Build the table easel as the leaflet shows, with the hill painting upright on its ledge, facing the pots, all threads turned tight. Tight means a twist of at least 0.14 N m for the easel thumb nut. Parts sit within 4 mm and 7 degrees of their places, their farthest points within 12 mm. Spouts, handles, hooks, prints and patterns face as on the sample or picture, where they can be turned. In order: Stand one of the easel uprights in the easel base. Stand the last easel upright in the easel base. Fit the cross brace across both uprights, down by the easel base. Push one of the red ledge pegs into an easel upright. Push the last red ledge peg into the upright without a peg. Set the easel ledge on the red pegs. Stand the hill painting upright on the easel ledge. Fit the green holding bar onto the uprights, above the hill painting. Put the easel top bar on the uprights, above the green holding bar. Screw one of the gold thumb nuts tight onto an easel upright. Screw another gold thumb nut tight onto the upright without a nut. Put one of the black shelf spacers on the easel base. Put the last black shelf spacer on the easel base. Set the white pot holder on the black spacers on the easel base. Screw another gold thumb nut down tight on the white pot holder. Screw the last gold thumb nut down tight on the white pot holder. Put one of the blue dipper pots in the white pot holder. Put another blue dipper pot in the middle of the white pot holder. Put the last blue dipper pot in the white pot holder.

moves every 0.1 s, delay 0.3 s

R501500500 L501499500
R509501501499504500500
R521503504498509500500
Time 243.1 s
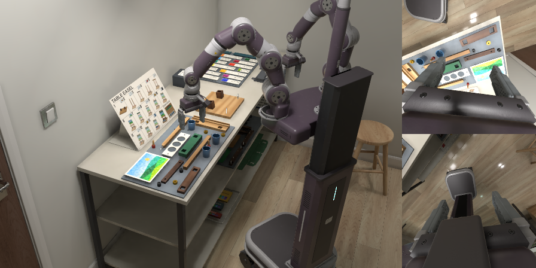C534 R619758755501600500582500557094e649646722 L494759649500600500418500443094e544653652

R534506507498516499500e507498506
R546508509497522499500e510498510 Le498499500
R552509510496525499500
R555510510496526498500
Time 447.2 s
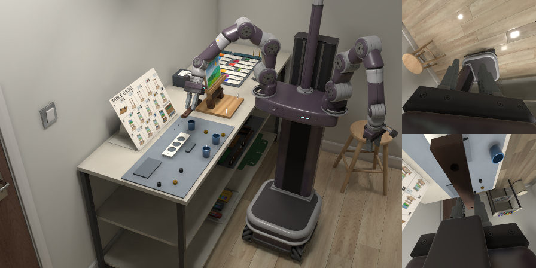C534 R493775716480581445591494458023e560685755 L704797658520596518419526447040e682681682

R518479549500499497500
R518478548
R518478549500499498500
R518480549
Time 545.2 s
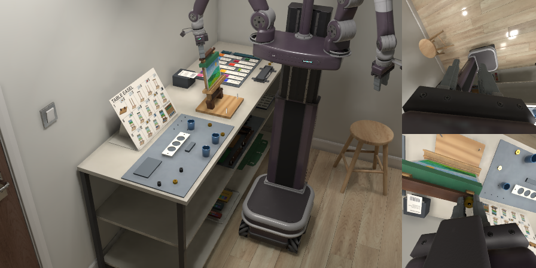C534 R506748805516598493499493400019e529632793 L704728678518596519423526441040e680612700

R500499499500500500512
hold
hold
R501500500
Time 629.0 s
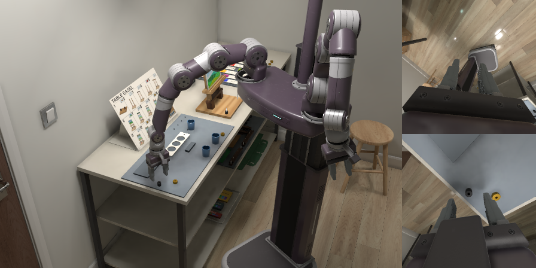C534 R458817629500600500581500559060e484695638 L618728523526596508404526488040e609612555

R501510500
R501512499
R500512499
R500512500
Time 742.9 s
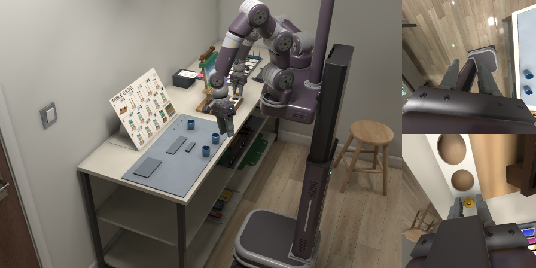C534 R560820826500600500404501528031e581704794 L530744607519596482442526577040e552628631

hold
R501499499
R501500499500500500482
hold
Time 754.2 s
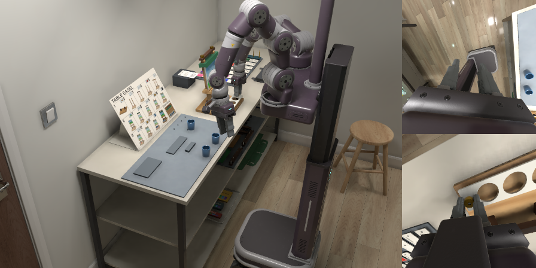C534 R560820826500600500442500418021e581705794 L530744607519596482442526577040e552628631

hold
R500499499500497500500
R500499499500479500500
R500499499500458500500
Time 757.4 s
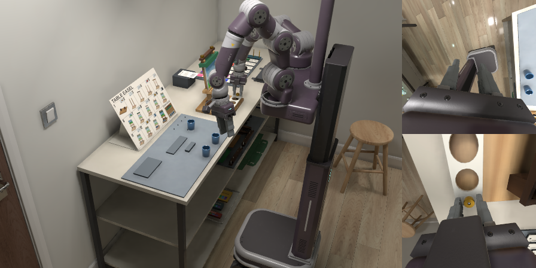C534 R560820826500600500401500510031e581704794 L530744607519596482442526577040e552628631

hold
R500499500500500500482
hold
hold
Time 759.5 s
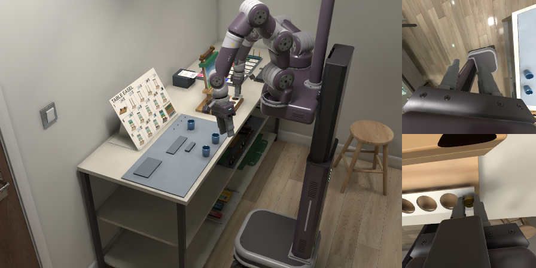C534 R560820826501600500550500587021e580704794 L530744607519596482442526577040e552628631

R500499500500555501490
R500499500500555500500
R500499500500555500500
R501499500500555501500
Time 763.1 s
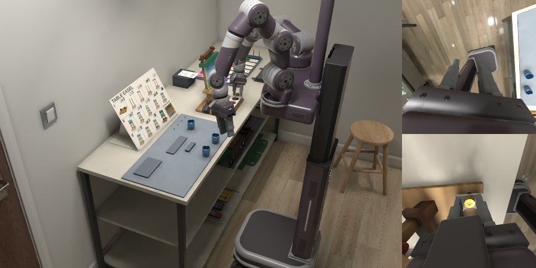C534 R560820826501600500599499490031e580704794 L530744607519596482442526577040e552628631

R501499499500447500500
R501499499500447500500
R500499499500447500500
R500499500500448500500
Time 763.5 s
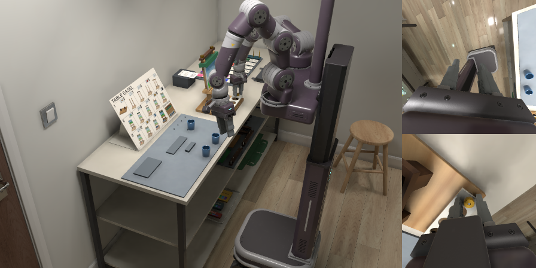C534 R560820826500600500577500563031e581704794 L530744607519596482442526577040e552628631

R501499499500448500500
R501499499500447500500
R501499499500447500500
R501499500501448500500
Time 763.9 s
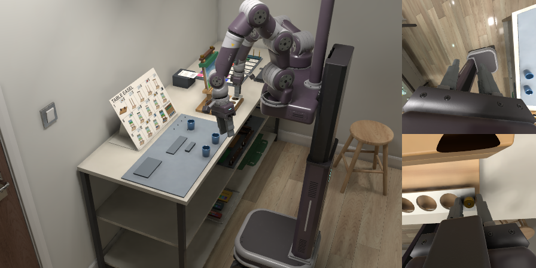C534 R560820826500600499510500599031e580704794 L530744607519596482442526577040e552628631

R501499500501447500500
R500499499500447500500
R500499499500448500500
R501499500500447500500
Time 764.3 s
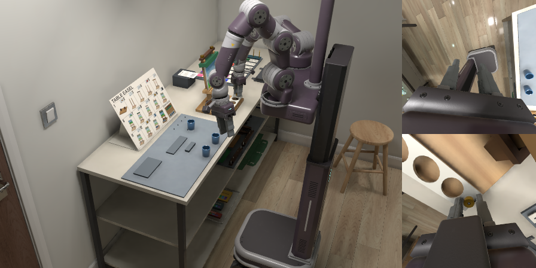C534 R560820826500600500436500577031e580704794 L530744607519596482442526577040e552628631

R501499500500447500500
R501499499500451500500
R501500499500469500500
hold
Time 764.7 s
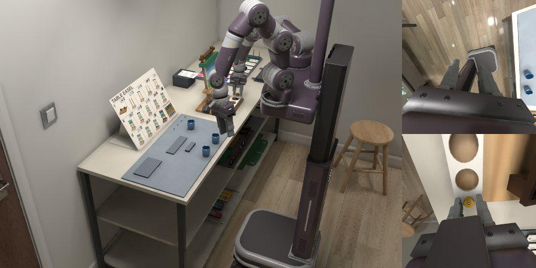C534 R560820826501600500400501510031e580704794 L530744607519596482442526577040e552628631

hold
R500498500500500501482
hold
R501499499
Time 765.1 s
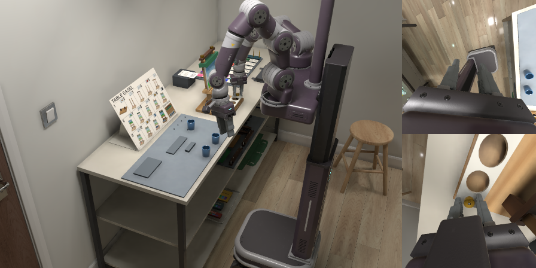C534 R560820826501600500402501482031e580704794 L530744607519596482442526577040e552628631

hold
R501499499500504500500
R501499499500523500500
R501499499500544500500
R501499499500553500500
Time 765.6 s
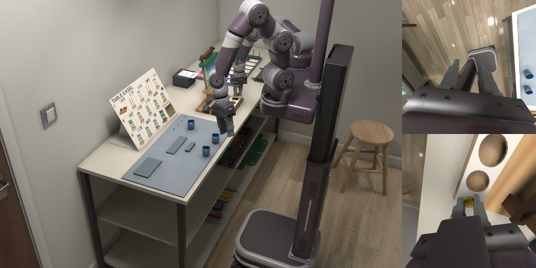C534 R560820826500600500402500483021e581704794 L530744607519596482442526577040e552628631

R500499499500555500500
R500499499500555500500
R500499499500555500500
R500499499500555500500
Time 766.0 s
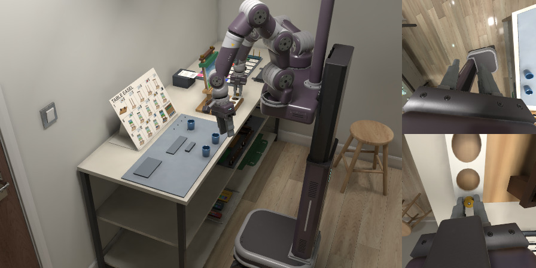C534 R560820826500600500410500544021e580704794 L530744607519596482442526577040e552628631

R500499500500555500500
R500499500500555500500
R500499500500555501500
R500499500500555501500
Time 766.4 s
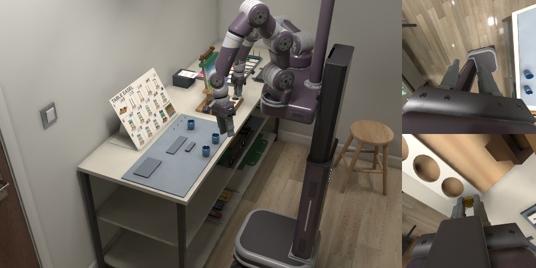C534 R560820826501600500471500596021e580704794 L530744607519596482442526577040e552628631

R500499500500555501500
R500499500500555500500
R500499500500554500500
R500499500500544501500
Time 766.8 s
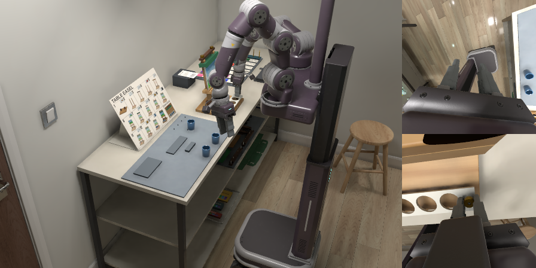C534 R560820826501600500550500587021e580704794 L530744607519596482442526577040e552628631

R500499500500533501500
R500499500500528501500
R500499500500527500500
R501499500500526500500
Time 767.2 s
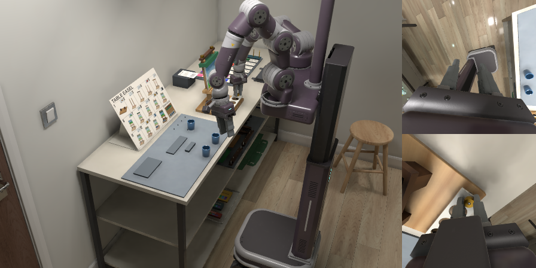C534 R560820826501600500594500533021e580704794 L530744607519596482442526577040e552628631

R501499499500525500490
R501499499500519500500
R501499499500513500500
R500499499500510500500
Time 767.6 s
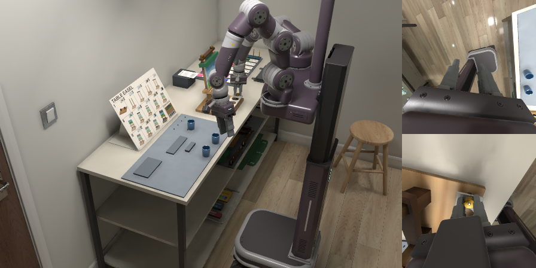C534 R560820826500600499600500494020e580704794 L530744607519596482442526577040e552628631

R501499499500496500500
hold
hold
hold
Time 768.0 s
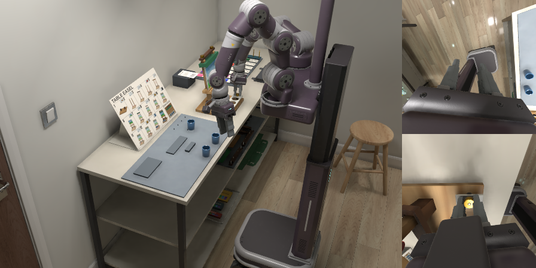C534 R560820826501600499597499477020e580705794 L530744607519596482442526577040e552628631

hold
R501499499500504500500
R501499499500508500500
R501499499500510500500
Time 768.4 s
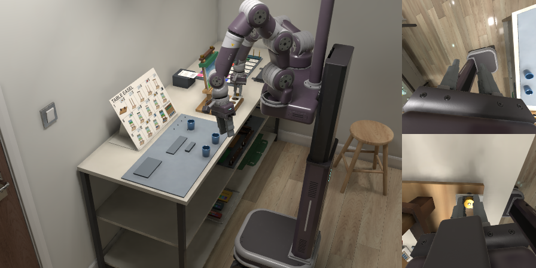C534 R560820826501600499599499483019e580704794 L530744607519596482442526577040e552628631

R501499499500510500500
R501499500500507500500
hold
hold
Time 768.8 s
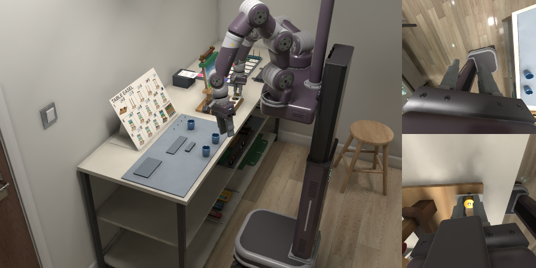C534 R560820826501600499596499471020e580704794 L530744607519596482442526577040e552628631

R501499500500501500514
hold
hold
hold
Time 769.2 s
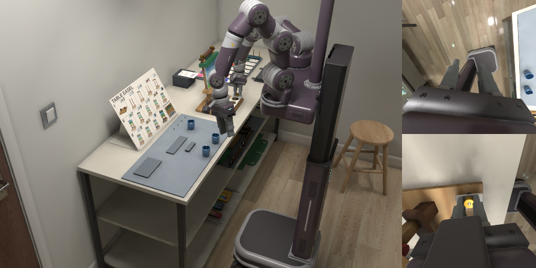C534 R560820826500600499595499469021e580705794 L530744607519596482442526577040e552628631

R500497499
R500489499
R500480497500499500526
R497478489500497500500
R493482478500495500500
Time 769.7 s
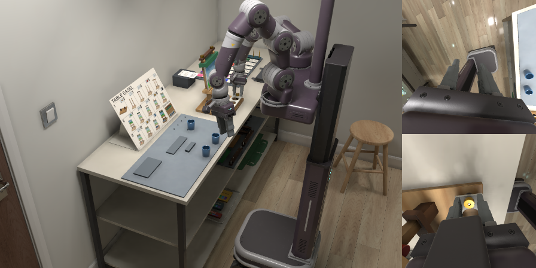C534 R560820826501600499595499468034e580703794 L530744607519596482442526577040e552628631

R489490465500492500500
R486496456500490500500
R484499451500489500500
R484500450500488500500
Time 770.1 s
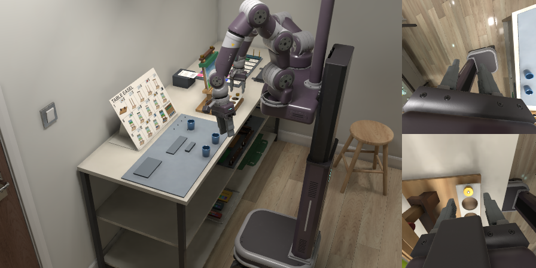C534 R558812820500600500596500474060e577693790 L530744607519596481442526577040e552628631

R484500450500488500500
R485500451499488500500
R485500450499488500500
R484500450499488500500
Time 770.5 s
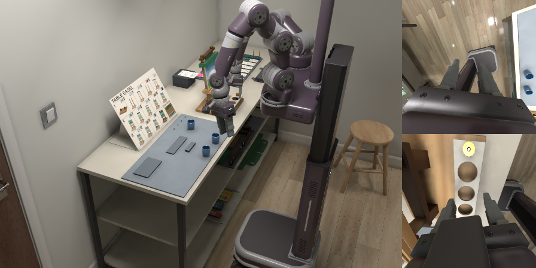C534 R551812799501600501600499491060e568688780 L530744607519596481442526577040e552628631

R484500450499488500500
R484499450499488501500
R484499450500488501500
R484500451500488500500
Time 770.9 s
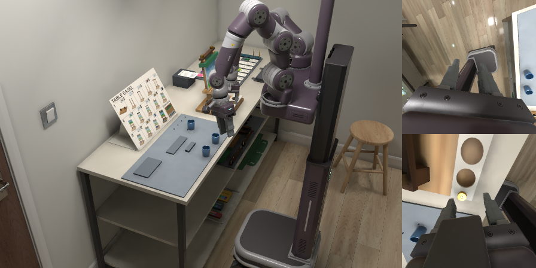C534 R544812778501600501600499508060e560687766 L530744607519596481442526577040e552628631

R484500451499488500500
R484500450499489500500
R484500450499488501500
R484499450499488501500
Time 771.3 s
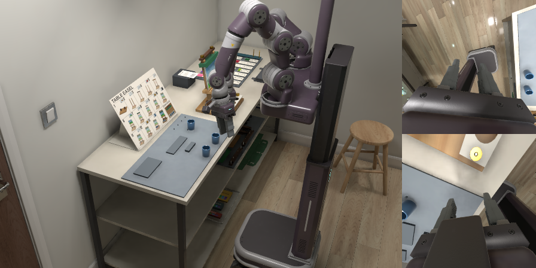C534 R537812757501600501597499526060e553686750 L530744607519596482442526577040e552628631

R484499450499488500500
R484500450499488500500
R485500453499489500500
R486499456499490501500
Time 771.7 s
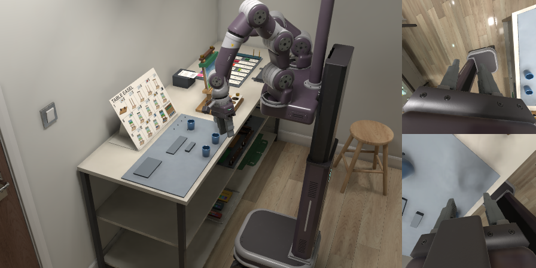C534 R531811736500600501591499542060e550687732 L530744607519596482442526577040e552628631

R489499466499492501500
R493499477499494500500
R496499488
hold
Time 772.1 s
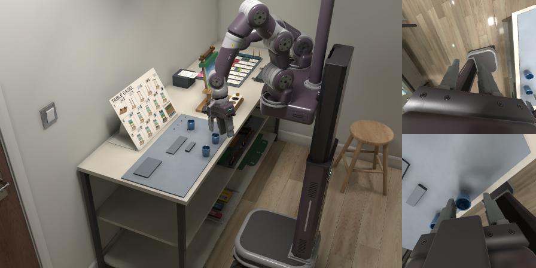C534 R525812717500600501583499556060e549689719 L530744606519596482442526577040e552628631

hold
hold
R503506503
R505512505500499501500
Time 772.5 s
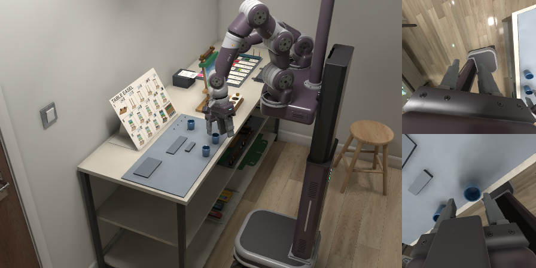C534 R523812712500600501581499559060e549689717 L530744607519596482442526577040e552628631

R505516505
R503517504
R502517502
R502515501
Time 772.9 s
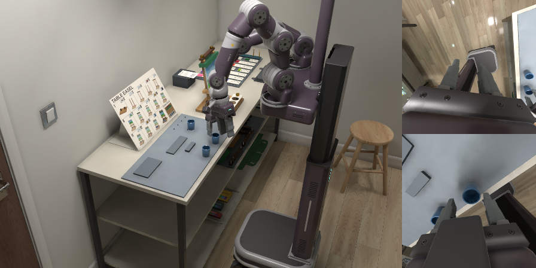C534 R524815714500600500580500560060e549693718 L530744606519596482442526577040e552628631

R501509501
hold
R501499500
R501499500499500500479
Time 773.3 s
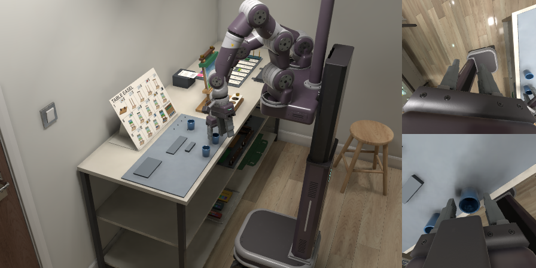C534 R524822714500600500580500560060e549699718 L530744607519596482442526577040e552628631

hold
hold
hold
R501498501
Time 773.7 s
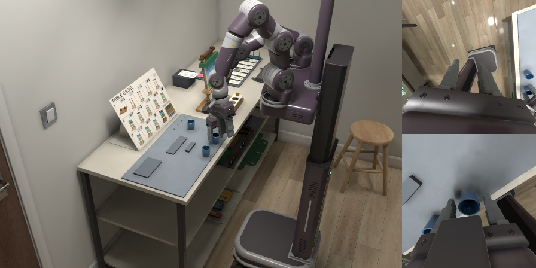C534 R524823714500600500580500560041e549700719 L530744607519596482442526577040e552628631

R501492501500500501497
R502485500
R502480500500500500497
R502478500
R501481501
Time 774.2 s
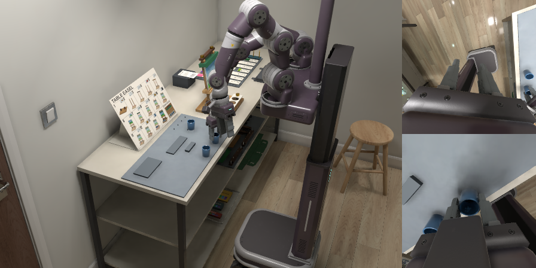C534 R524820714499600500580501560041e549696719 L530744607519596482442526577040e552628631

R501486501
R501492501
hold
hold
